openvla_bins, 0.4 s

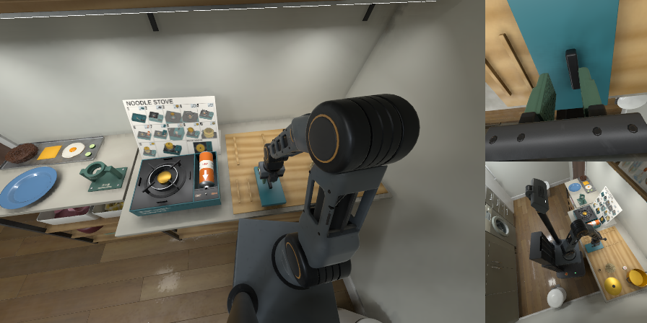R 113 75 714, -1 57 82, 99 -11 9, 32. Base. Camera 715, 0 -57 -82

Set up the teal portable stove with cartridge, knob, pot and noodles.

134 129 128 128 128 128 87 128 128 128
